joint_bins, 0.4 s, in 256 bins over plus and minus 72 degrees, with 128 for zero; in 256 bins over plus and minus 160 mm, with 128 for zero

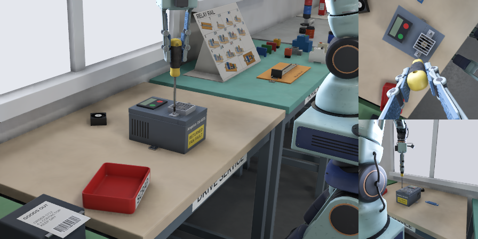R joints -13 12 16 97 -3 71 72, 428 203 278, -1 0 -100, -66 -75 0, 30. Torso joints 380. Base. Camera -253 1296 593, 48 -80 -36, -85 -53 3

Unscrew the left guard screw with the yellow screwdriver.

121 129 120 128 129 127 197 41 128 128 128 128
